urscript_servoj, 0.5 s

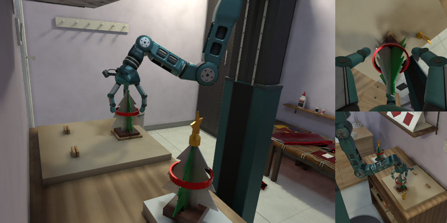R joints 31 4 113 26 -86 142, 413 -143 142, 0 0 -100, -98 -21 0, 106, tips 0 -61 152, 53 31 152, -53 31 152. Torso joints 788. Base. Camera 760 683 402, -52 -80 -29, -85 53 7
servoj([0.5416, 0.0695, 1.9743, 0.4589, -1.5037, 2.4852])
rq_move(72)
set_thumb([0.000, -0.061, 0.152])
set_index([0.053, 0.031, 0.152])
set_middle([-0.053, 0.031, 0.152])
set_torso([0.788])
set_base([0.000, 0.000, 0.0000])

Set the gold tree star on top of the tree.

servoj([0.5425, 0.2105, 2.1919, 0.4745, -1.8260, 2.6455])
set_index([0.053, 0.031, 0.153])
set_middle([-0.053, 0.030, 0.152])
set_base([0.000, 0.000, 0.0002])
